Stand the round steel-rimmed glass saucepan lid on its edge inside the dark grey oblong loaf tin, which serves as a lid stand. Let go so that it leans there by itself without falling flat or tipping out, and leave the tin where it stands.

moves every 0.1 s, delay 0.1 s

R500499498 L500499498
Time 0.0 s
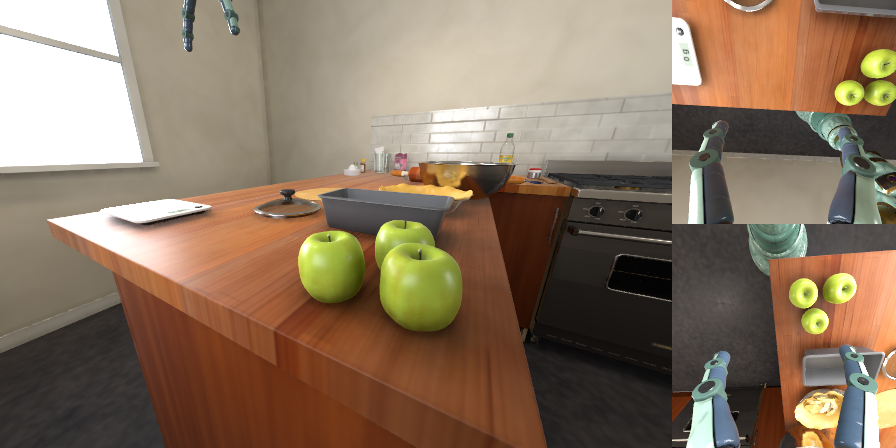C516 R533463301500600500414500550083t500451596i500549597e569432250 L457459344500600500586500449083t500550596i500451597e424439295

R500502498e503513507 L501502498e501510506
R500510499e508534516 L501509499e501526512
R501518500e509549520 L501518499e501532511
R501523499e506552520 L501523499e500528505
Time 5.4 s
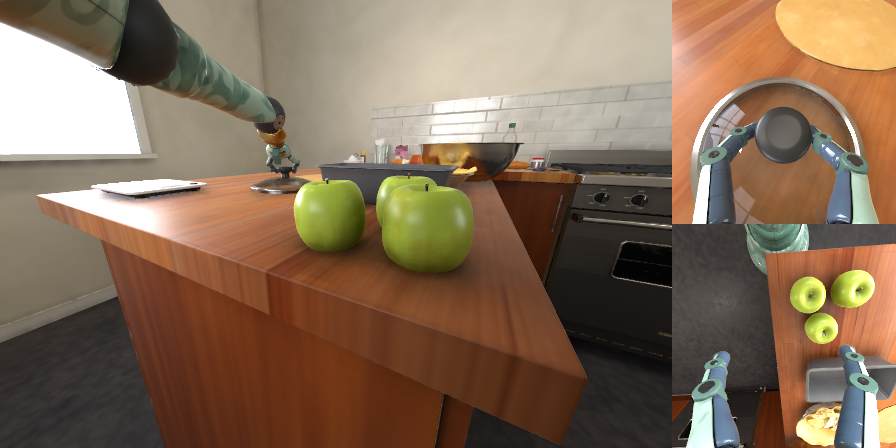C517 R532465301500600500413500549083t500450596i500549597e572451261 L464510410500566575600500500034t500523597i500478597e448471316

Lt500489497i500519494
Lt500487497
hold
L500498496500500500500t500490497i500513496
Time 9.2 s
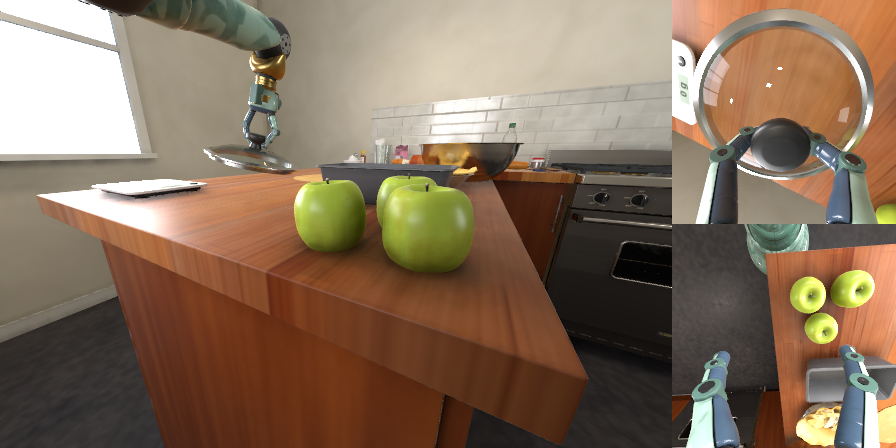C517 R532465301500600500413500549083t500450596i500549597e572451261 L459493376473596508592528473019t500515595i500486595e447456313

L509477496503517508500
L512477496504518507500t500470478
L514479496504518506500
L515480496505517506500t500472480
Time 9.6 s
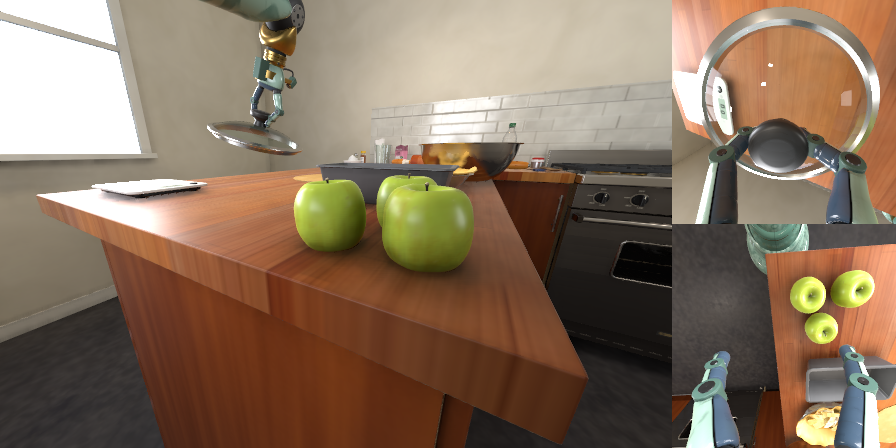C517 R532465301500600500413500549083t500450596i500549597e572451261 L463483376466592521578540452017t500513593i500485595e447450311

L517482495505517506500
L519484495505518505500
L520486495506518505500
L521489495506517505500
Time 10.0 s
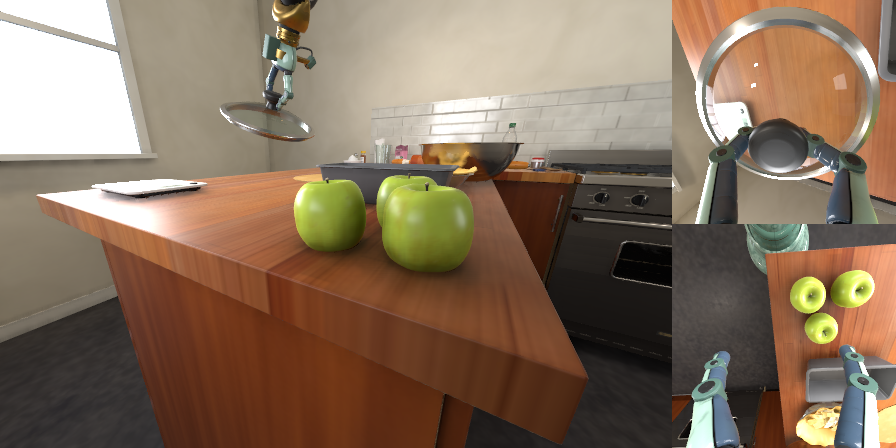C517 R532465301500600500413500549083t500450596i500549597e572451261 L470476375466587537559550436017t500513593i500485595e446447309

L522491495506517504500
L523493495506518503500
L523494496506518503500
L523496496506518503500
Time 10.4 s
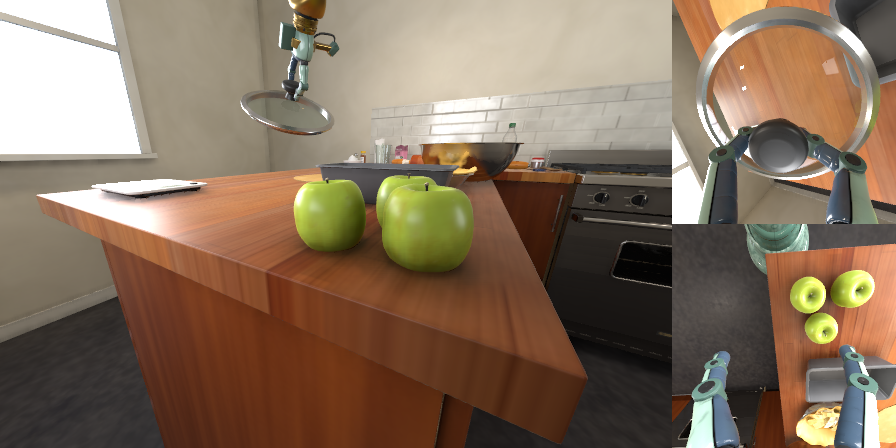C517 R532465301500600500413500549083t500450596i500549597e572451261 L478472375471581551540558429017t500513593i500485595e445445308

L524497495507518502500
L523498495507517501500t500472481i500541455
L523499495507517501500
L523500495508518501500
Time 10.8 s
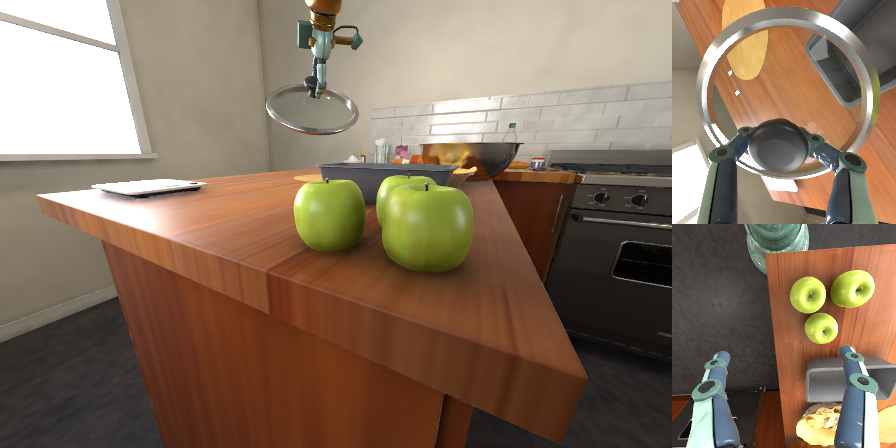C517 R532465301500600500413500549083t500450596i500549597e572451261 L490471374486574566515567427017t500513593i500485595e444446308

L523500495508518501500
L523501496508517500500
L523502496508517499500
L522502496509517499500
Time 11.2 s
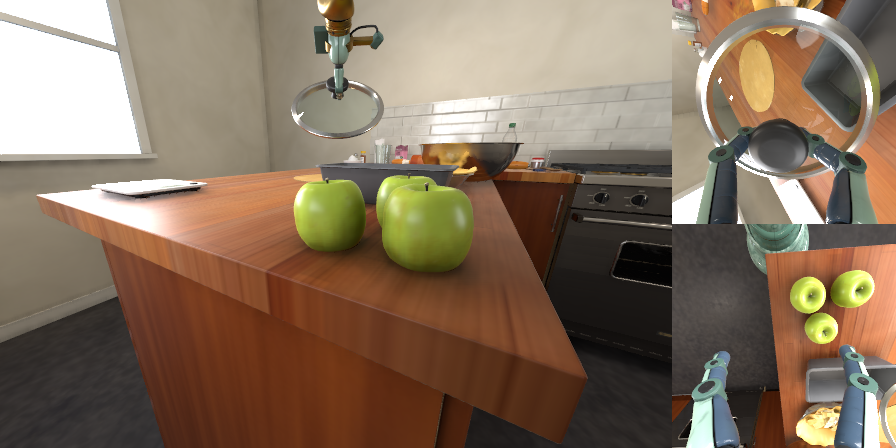C517 R532465301500600500413500549083t500450596i500549597e572451261 L500472373505566575496575434017t500513593i500485595e443447309

L522502496509517498500
L523501495510517497500
L522502496510516496500
L522503496511514495500t500472482i500541454e502506503
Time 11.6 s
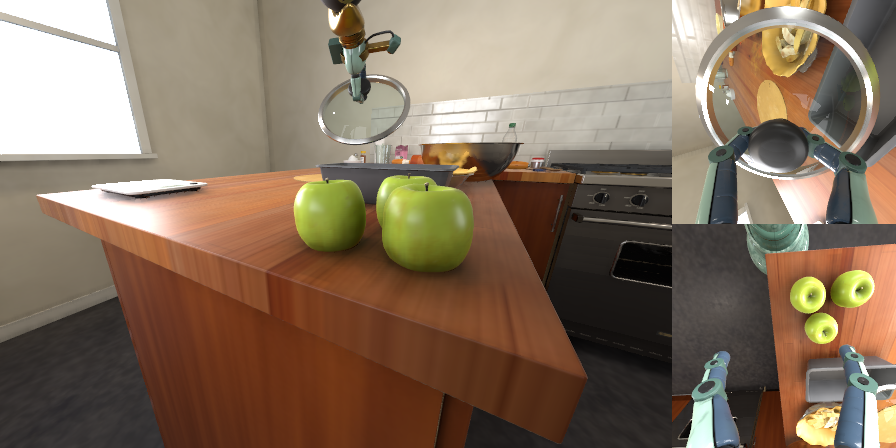C517 R532465301500600500413500549083t500450596i500549597e572451261 L510473372526555579483584448017t500513593i500485595e442450310

L521503496512512495500
L517501496510508495500
L512501497508504496500
L507500497505502498500
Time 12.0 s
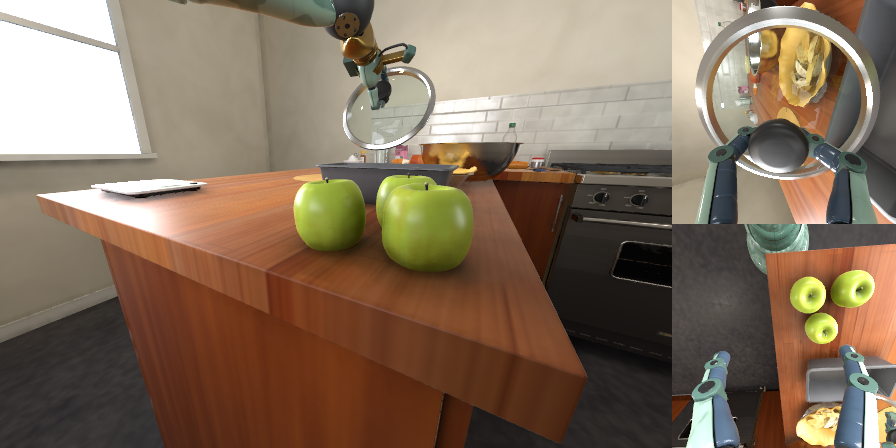C517 R532465301500600500413500549083t500450596i500549597e572451261 L519474372544539581482592465017t500513593i500485595e443453311

L503499497502501499500
L501498498501500499500
hold
hold
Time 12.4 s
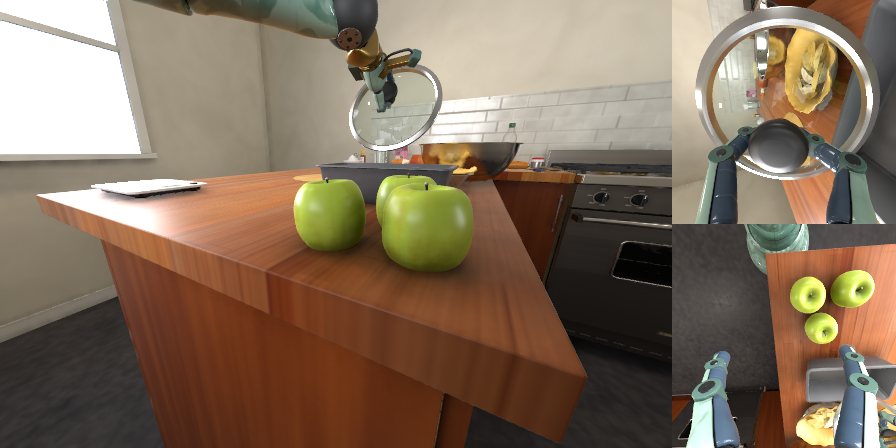C517 R532465301500600500413500549083t500450596i500549597e572451261 L521475371546534582483594470017t500513593i500485595e443455312

hold
hold
Lt500473483i500540453
L500497497
L500497496
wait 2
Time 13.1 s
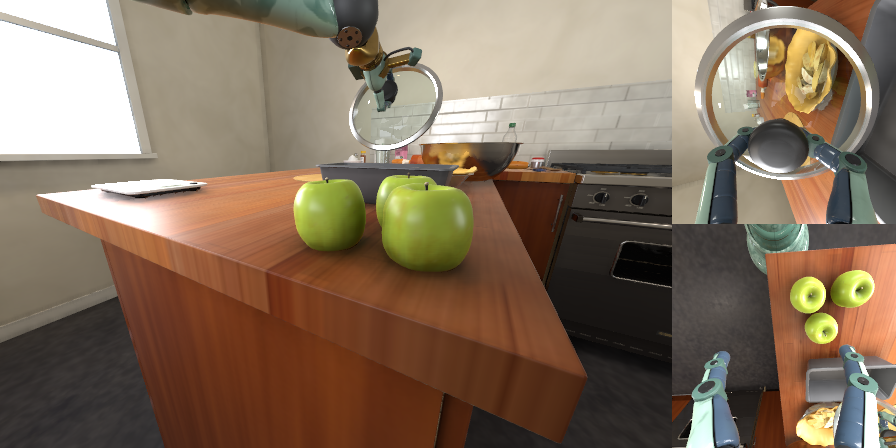C517 R532465301500600500413500549083t500450596i500549597e572451261 L521474371546535582483594470017t500513593i500485595e443455312

hold
L501505499505500498500
L502514499509500495500
L502523499511500494500
L502529499512500494500
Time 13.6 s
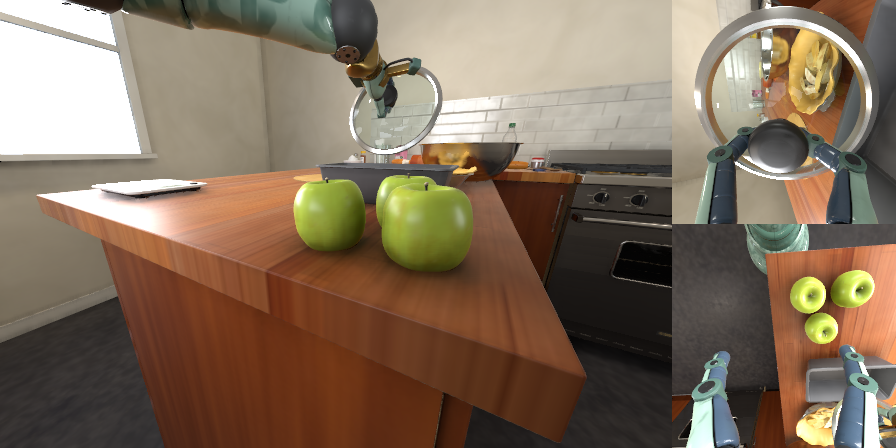C517 R532465301500600500413500549083t500450596i500549597e572451261 L522477371547528584487596476017t500513593i500485595e443458313

L502530499511501494500
L502527500509501495500t500473484e506524504
L501521500506500497500e506515503
L502516500
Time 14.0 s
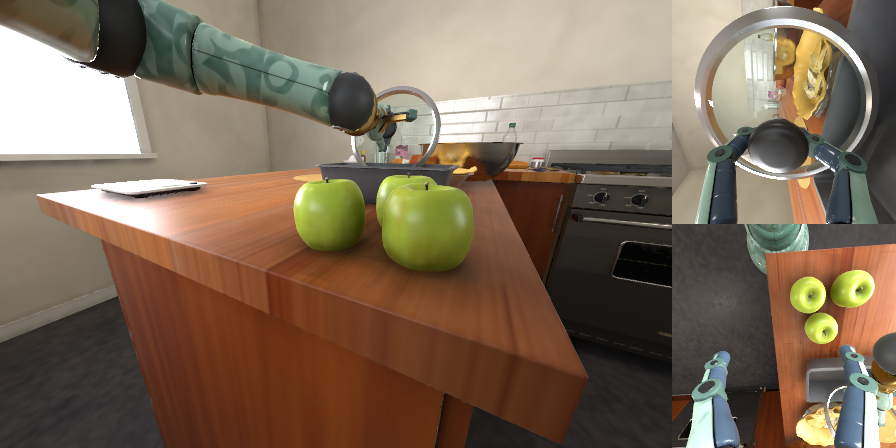C517 R532465301500600500413500549083t500450596i500549597e572451261 L522490372549510587495599491017t500513593i500485595e443470315

L502513501502500499500
L501511501
L501508500
L501506499501500500500
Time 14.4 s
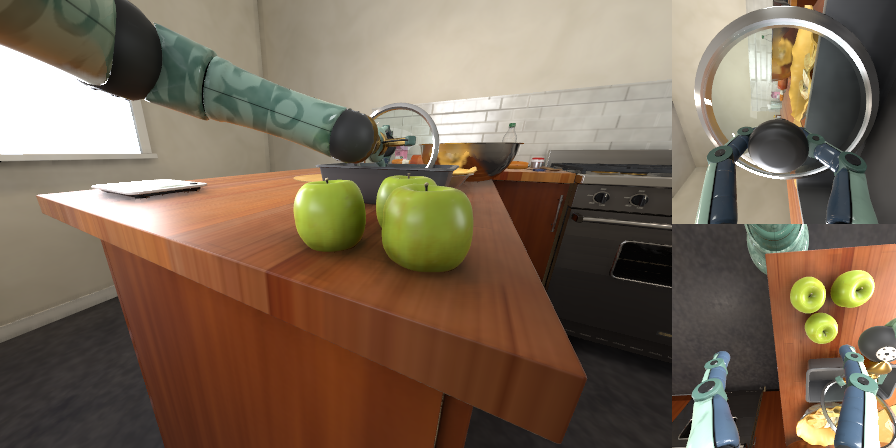C517 R532465301500600500413500549083t500450596i500549597e572451261 L523497373549507587497600494017t500513593i500485595e445475316

hold
Lt500475486i500540453
hold
hold
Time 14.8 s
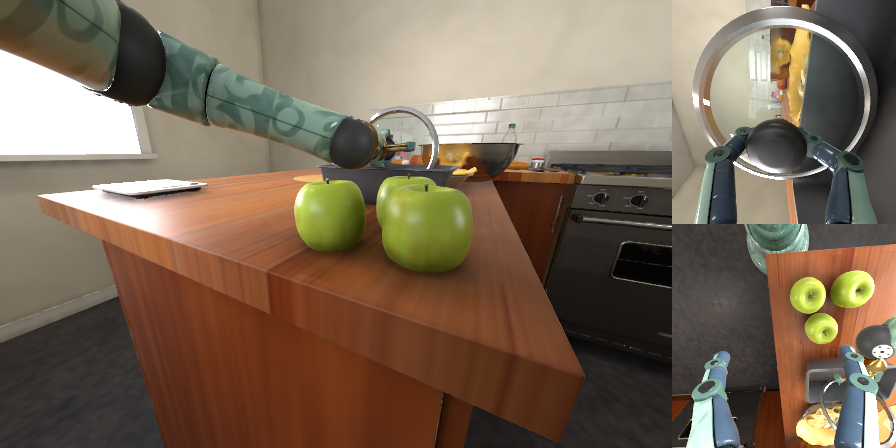C517 R532465302500600500413500549083t500450596i500549597e572451262 L523498373549507587497600494017t500511593i500484595e445476316

L500502499t500481491i500539467
Lt500493498i500521492
Lt500501500i500500501
Lt500503501i500497501
Lt500505501i500496501
Lt500518503i500487501
Lt500523503i500484501
Lt500526503i500483501
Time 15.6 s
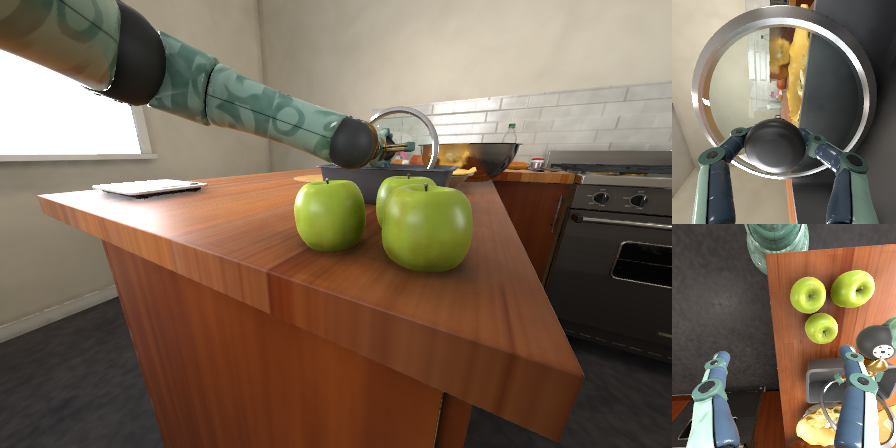C517 R532465302500600500413500549083t500450596i500549597e572451262 L523498373549507587496600494025t500514593i500479595e445476316

Lt500513501i500493501
Lt500500501i500501500
L500500498501500500500t500495500i500504500
L499496495497500502500t500495500
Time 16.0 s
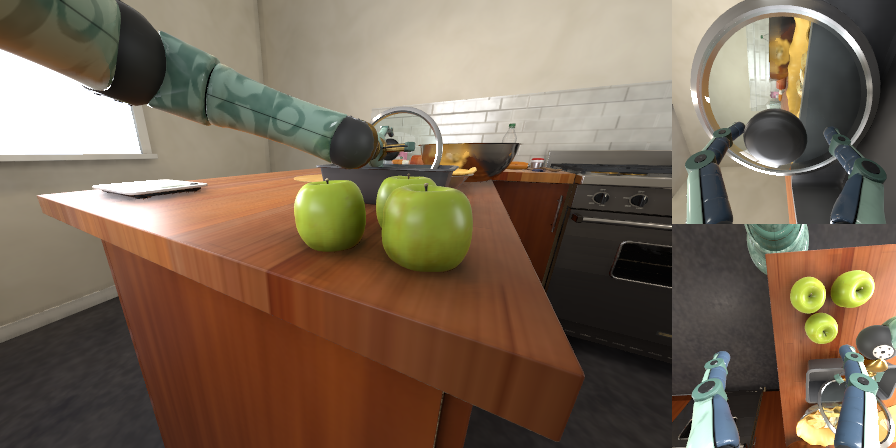C517 R532465302500600500413500549083t500450596i500549597e572451262 L523498373549507587496600494061t500537596i500465597e445476316

L496492492493500504500
L494490488490500506500
L492489485488500507500
L491484483487500507500e492474494
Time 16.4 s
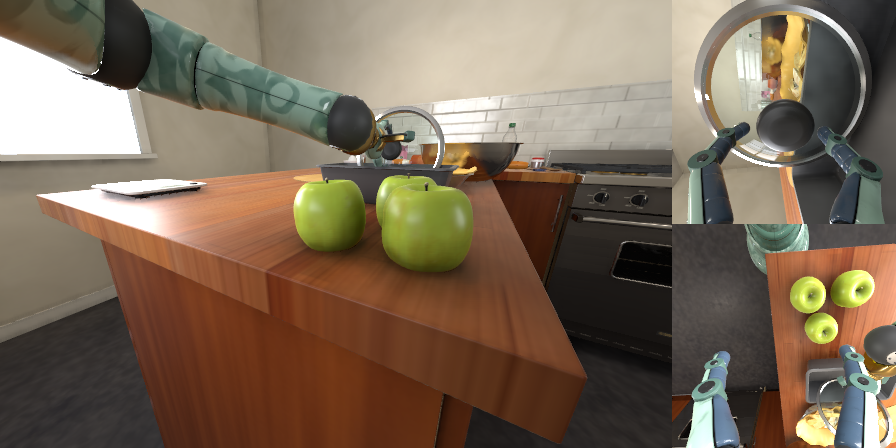C517 R532465301500600500413500549083t500450596i500549597e572451261 L522496370548519585491598484053t500532596i500468596e443471315

L490478482488500507500
L489474479492500505500
L489473478495500503500
L490474479497500502500
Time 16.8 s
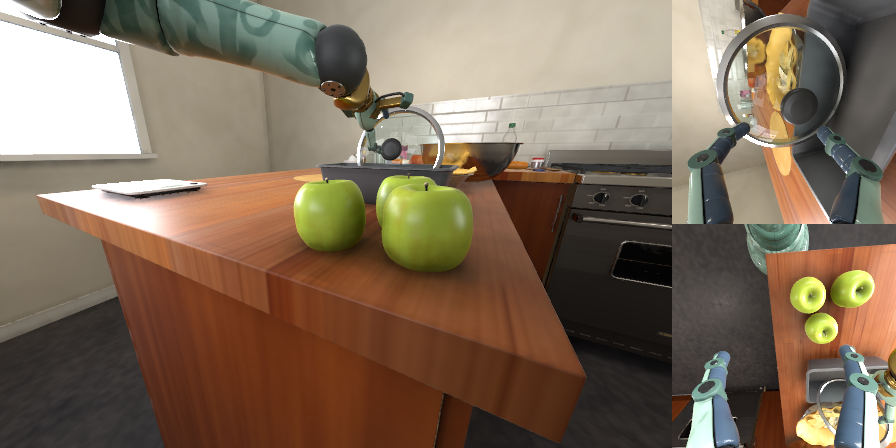C517 R532465301500600500413500549083t500450596i500549597e572451261 L517488363546537581482593468053t500532596i500468596e437461312

L491476483
L495485490
hold
hold
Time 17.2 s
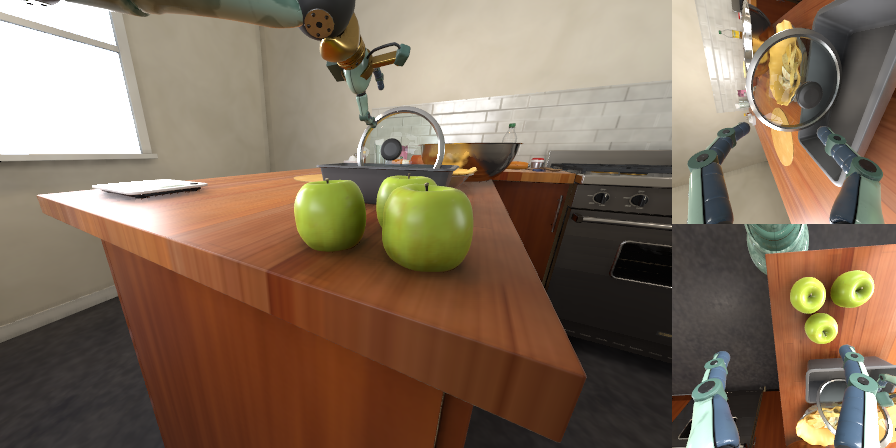C517 R532465301500600500413500549083t500450596i500549597e572451262 L513479356545540580480592465053t500532596i500468596e433458308

L501499498
hold
hold
hold
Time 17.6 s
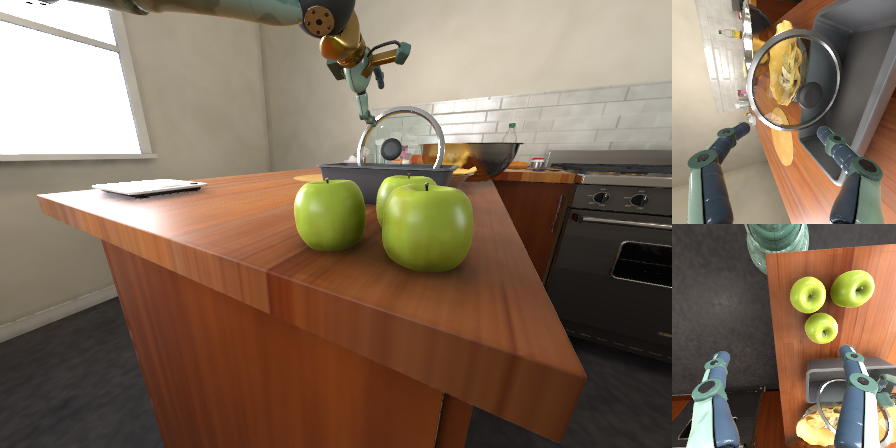C517 R532465302500600500413500549083t500450596i500549597e572451262 L514479356545540580480592465053t500532596i500468596e433458308

hold
hold
hold
hold
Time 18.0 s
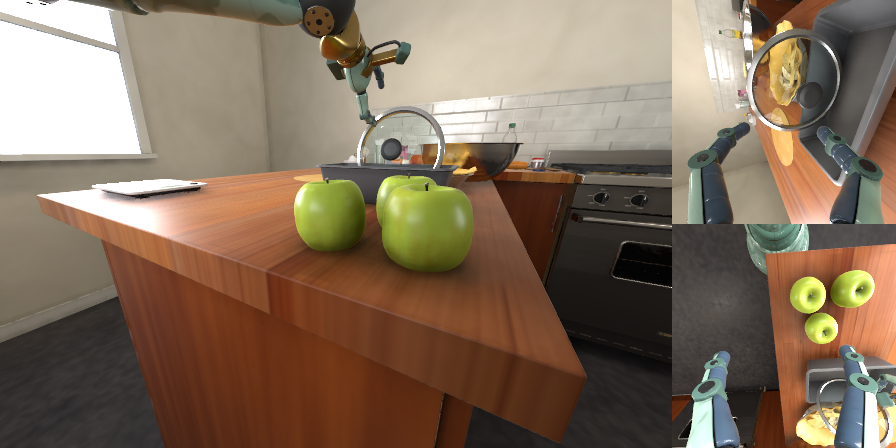C517 R532465302500600500413500549083t500450596i500549597e572451262 L514479356545540580480592465053t500532596i500468596e433458308

done
